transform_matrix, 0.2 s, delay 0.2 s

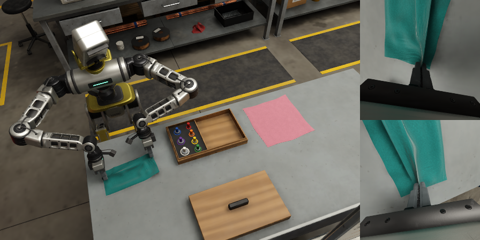R 472 -107 24, 34 2 -94, 94 4 34, 3. L 424 140 24, 34 2 -94, -94 -4 -34, 2. Base. Camera 1214 143 1238, -61 13 -78, 30 95 -8
right matrix: -0.040 0.939 0.343 0.472 0.999 0.036 0.019 -0.107 0.005 0.343 -0.939 0.024; gripper: 0.003
left matrix: 0.043 -0.940 0.339 0.424 -0.999 -0.040 0.016 0.140 -0.002 -0.339 -0.941 0.024; gripper: 0.002
base: 0.000 0.000 0.000

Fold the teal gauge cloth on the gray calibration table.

right matrix: -0.040 0.939 0.343 0.472 0.999 0.036 0.017 -0.106 0.004 0.343 -0.939 0.025; gripper: 0.020
left matrix: 0.042 -0.940 0.338 0.427 -0.999 -0.039 0.017 0.140 -0.003 -0.339 -0.941 0.023; gripper: 0.014
